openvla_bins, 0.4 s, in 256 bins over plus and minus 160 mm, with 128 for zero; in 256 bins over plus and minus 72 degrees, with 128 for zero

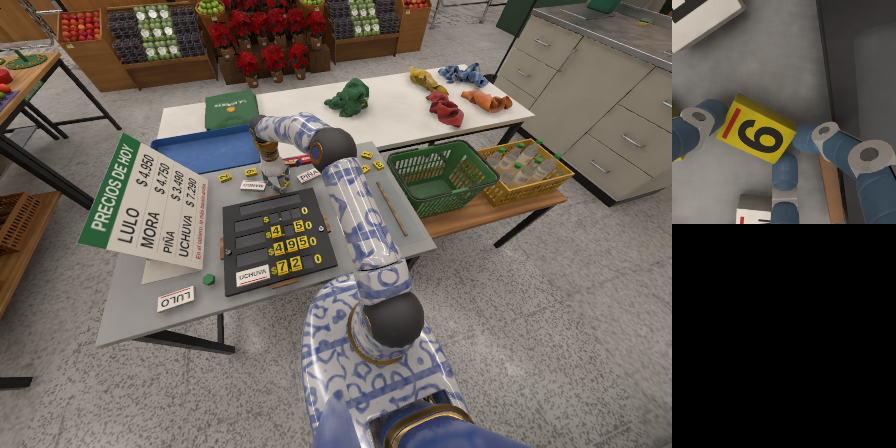R -218 -144 871, 0 55 84, -44 75 -49, 36, tips 0 -49 148, 12 8 148, -12 8 148. Base. Camera 670, 0 -55 -84

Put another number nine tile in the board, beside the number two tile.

129 123 119 128 128 128 36 128 129 127 127 127 128 129 126 128 128 128 128
